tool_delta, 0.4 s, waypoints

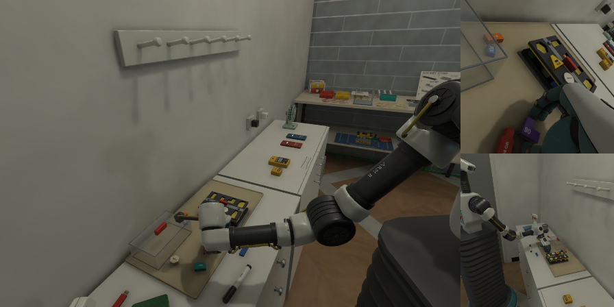R -71 642 613, 0 100 0, 8 0 100, 40, tips 15 19 124, 24 74 125, 7 74 125, -10 40 67, -21 39 59. Base. Camera 1487, -1 45 89, 100 3 0

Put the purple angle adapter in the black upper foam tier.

R500500500500500500485t500507500i500490500m499491500r500500500l500500499 B500500500
